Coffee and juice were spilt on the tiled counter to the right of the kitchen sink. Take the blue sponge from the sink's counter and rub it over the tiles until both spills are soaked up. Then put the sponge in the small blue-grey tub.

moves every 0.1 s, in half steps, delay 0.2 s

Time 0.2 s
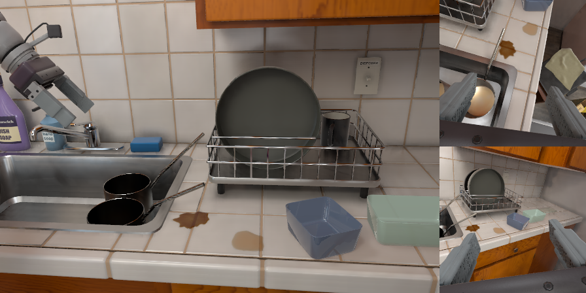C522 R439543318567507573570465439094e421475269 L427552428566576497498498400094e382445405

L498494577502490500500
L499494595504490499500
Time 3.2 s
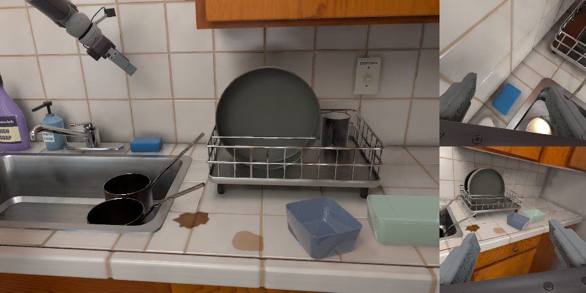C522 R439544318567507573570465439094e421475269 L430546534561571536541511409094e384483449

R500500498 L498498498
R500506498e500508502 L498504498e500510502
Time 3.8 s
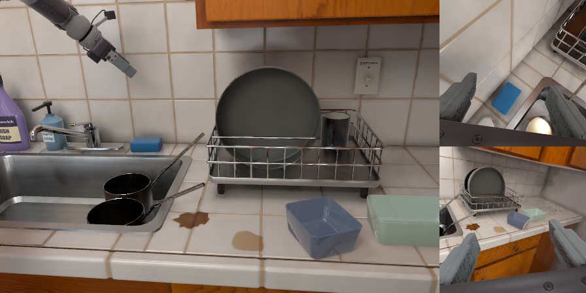C522 R439547318567507573571465439094e421479269 L429550534561571536541511409094e384487449

R498546498e505548503 L500544498e500544502
R500540498e502542502 L499540496e500542502
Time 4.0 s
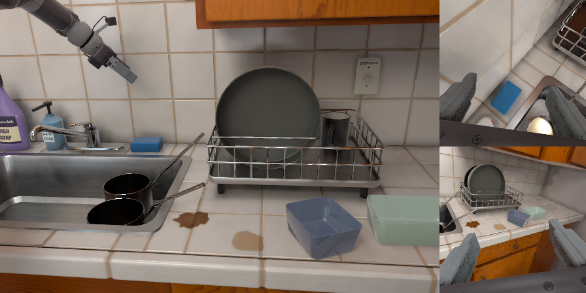C522 R439553318567507574571465439094e422485269 L430555534561571536541511409094e384491449

R499538496e500538502 L497536496e500542500
R497540496e498540502 L497538496e500544500
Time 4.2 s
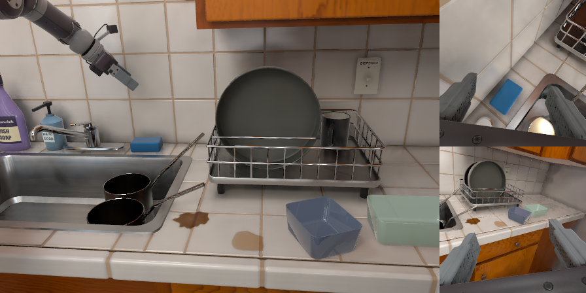C522 R439557318567507574570465439094e422490269 L430560534561571536541511409094e384496449

R498540498e499540504 L498538498e500544502
R500538498e501538504 L500536498e500542502
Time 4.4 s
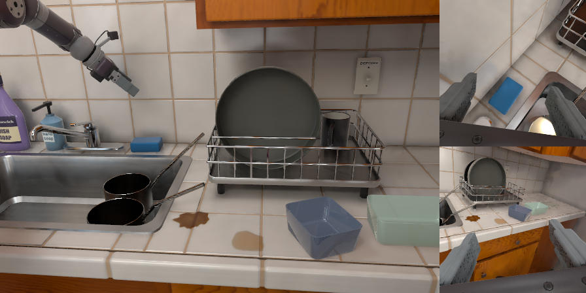C522 R439562318567507573570465439094e422494269 L429564534561571536541511409094e384500449

R500538498e502538502 L500536498e500542502
R500536498e500538502 L499536496e500542500
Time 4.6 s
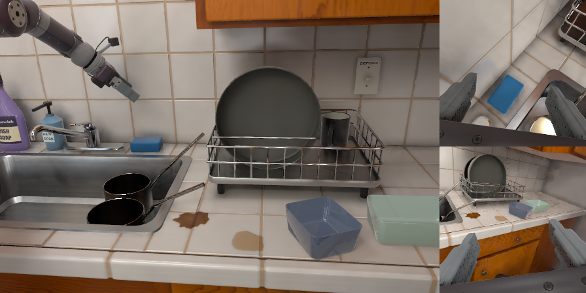C522 R439566318567507574570465439094e422499269 L429569534561571536541511409094e384505449

R500540498e500540502 L499540496e500544502
R497542496e500544502 L498540498e500544502
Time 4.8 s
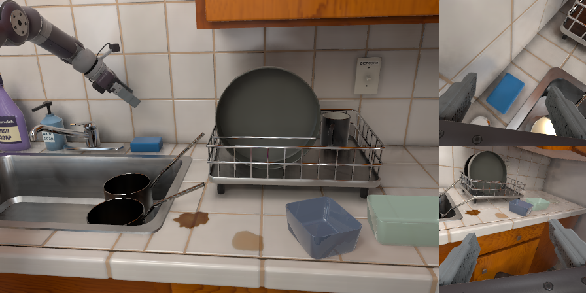C522 R439571318567507574571465439094e422503269 L430573534561571536541511409094e384509449

R497536496e500538502 L498534498e500540502
R500534498e498534502 L498532498e500538500
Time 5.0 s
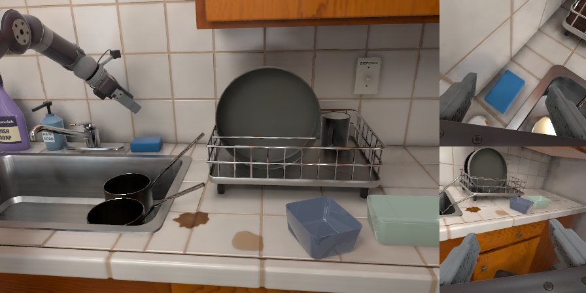C522 R439575318567507574570465439094e422508269 L430578534561571536541511409094e384514449

R500534498e499534504 L499532496e500538500
R498536498e500538502 L499536496e500542500
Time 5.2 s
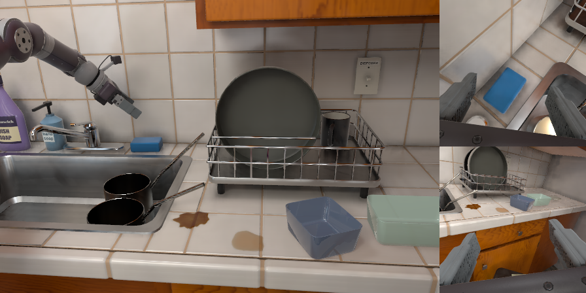C522 R439579318567507573570465439094e422511269 L429582534561571536541511409094e384518449

R498540498e500542502 L500538498e500546502
R500538498e498538502 L500536498e500544502
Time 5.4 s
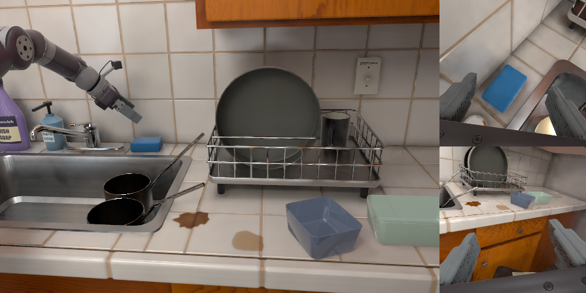C522 R439583318567507573570465439094e422516269 L429586534561571536541511409094e384522449

R500530498e494528503 L500528498e500538500
R500518498e494516503 L498516498e500526500
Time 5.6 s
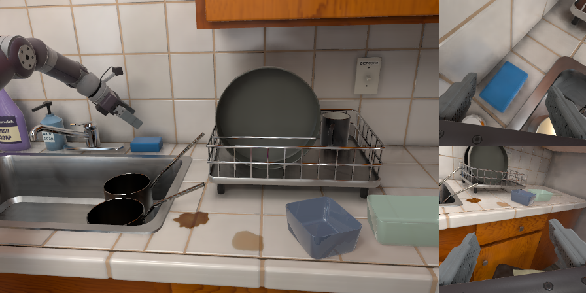C522 R439588318567507574570465439094e422520269 L430590534561571536541511409094e384527449

hold
R497500496
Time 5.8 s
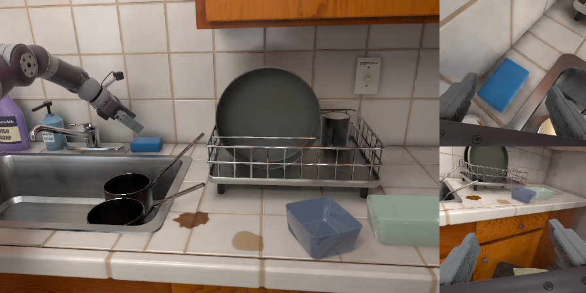C522 R439590318567507573570465439094e421522269 L430593534561571536541511409094e384529449

hold
hold
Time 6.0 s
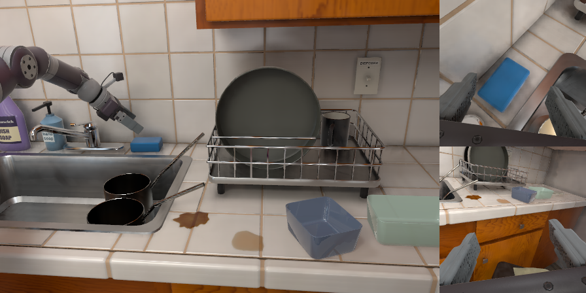C522 R439590318567507573570465439094e421522269 L429592534561571536541511409094e384529449

L500502498
L503512506
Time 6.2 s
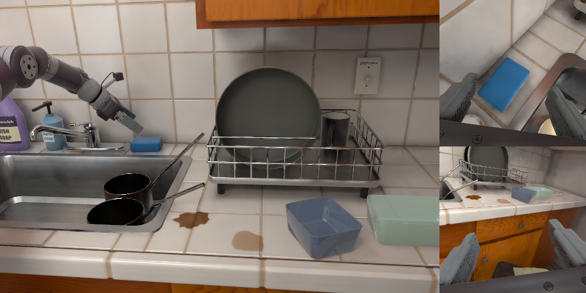C522 R439590318568507573570465439094e421522269 L429592534561571536541511409094e384530449

L507526515502500500500
L512544522504500501500
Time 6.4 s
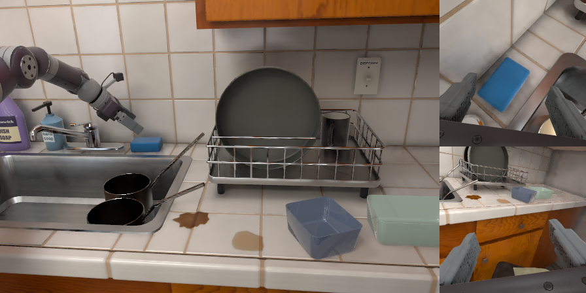C522 R439590318567507573570465439094e421522269 L430594535561571536541511409094e385531449

L514554526
L511548520504498499500
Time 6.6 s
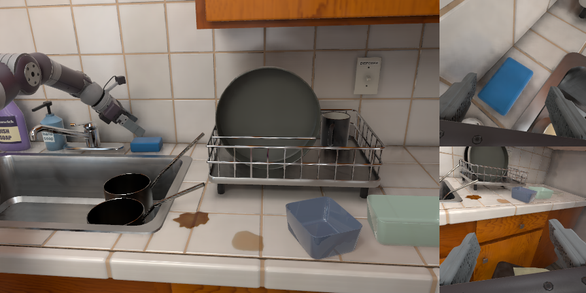C522 R439590318567507574570465439094e421522269 L431598537560571536540512409094e385537451

L508536513
L507530505502500500500
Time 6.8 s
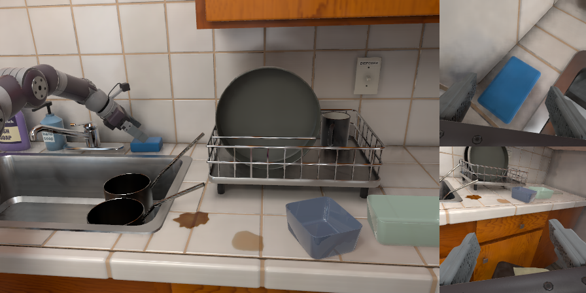C522 R439590318567507574571465439094e421522269 L432604540560571537541513410094e386545453

L504530501
L504524501
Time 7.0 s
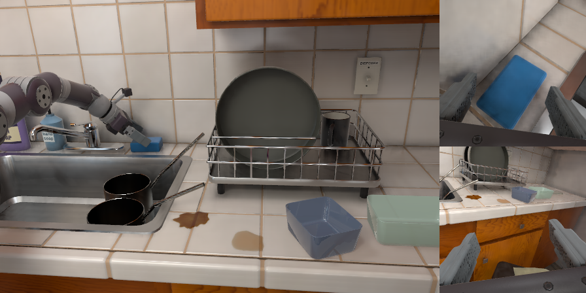C522 R439590318567507573570465439094e421522269 L433608541560571537541513410094e387549454

L502516500
L498508486495500497500
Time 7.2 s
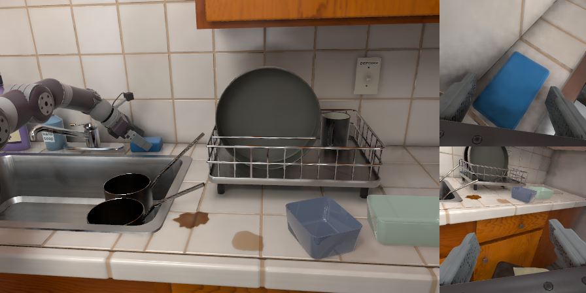C522 R439590318567507573570465439094e421522269 L434611542560571537541513410094e387553454

L496498474491500493500
L493494469491502493500
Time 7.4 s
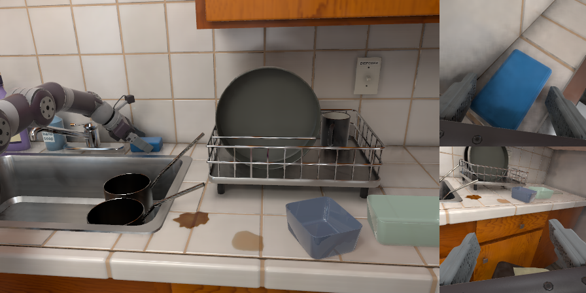C522 R439590318567507573570465439094e421522269 L434612541561571536541512409094e387553454

L495496470491502493500
L501500494497502496500
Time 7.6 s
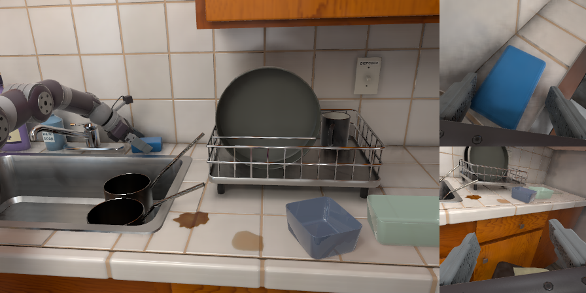C522 R439590318567507573570465439094e421522269 L433612538563570534541507409094e386549454

L505502517504502499500
R500500500 L505502517
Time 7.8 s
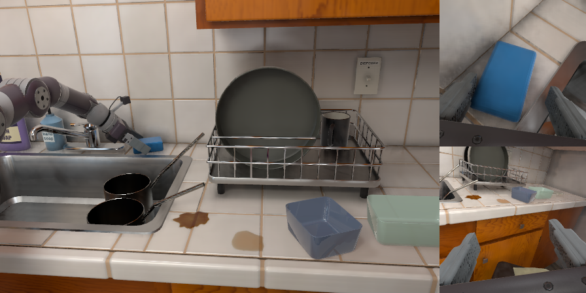C522 R439590318567507573570465438094e421522269 L433612537564570532540505409094e386549454

hold
hold
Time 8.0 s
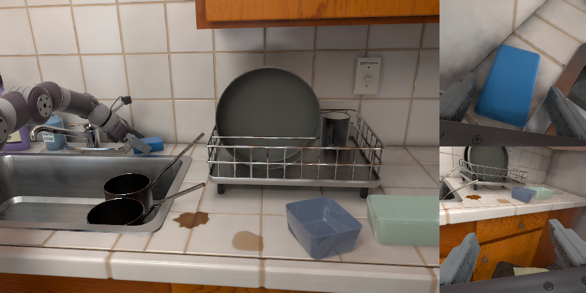C522 R439590318567507573571465439094e421522269 L434613539564570533540506408094e386555454

L497496496502500500460
L497496496502500500460
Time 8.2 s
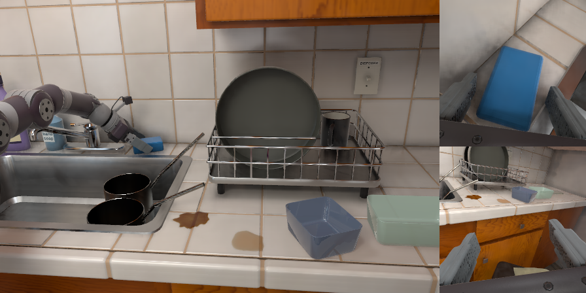C522 R439590318567507573570465439094e421522269 L434612539564569533540507408094e386555454

L500498498500500500460
L500498498500500500490
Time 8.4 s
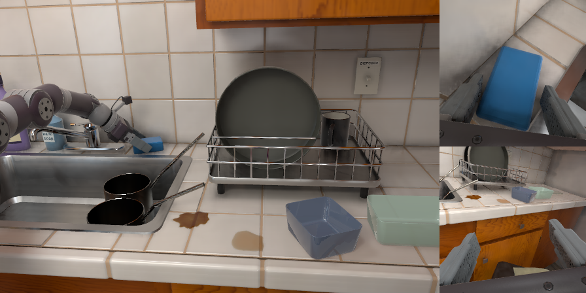C522 R439590318567507573570465439094e421522269 L434612539564569533540507408055e386554454

L499498496500500500490
L499500496500500500490
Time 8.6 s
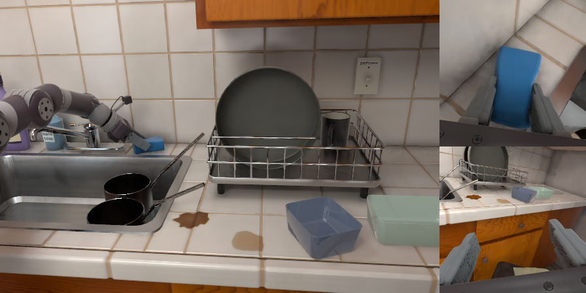C522 R439590318567507573570465439094e421522269 L434612539564569533540507408047e386554454

L500500498500500500490
L500500498500500500490
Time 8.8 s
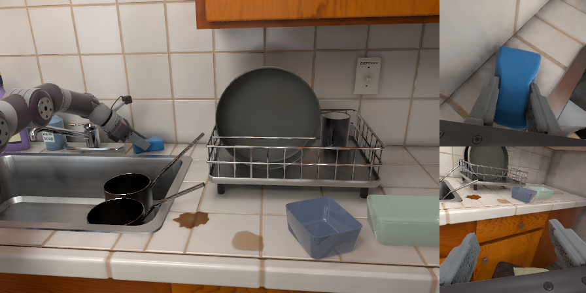C522 R439590318567507573570465439094e421522269 L434612539564569533540507408038e386554454

L497502496500500500490
hold
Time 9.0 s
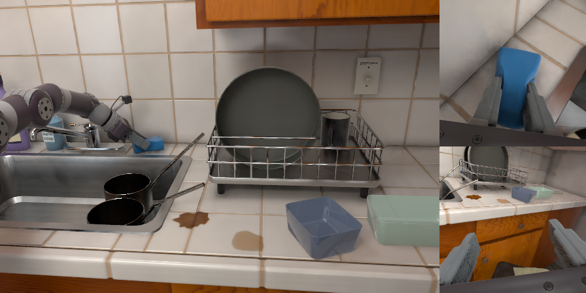C522 R439590318567507573570465439094e421522269 L434612539564569533540507408031e386554454

hold
L500502498
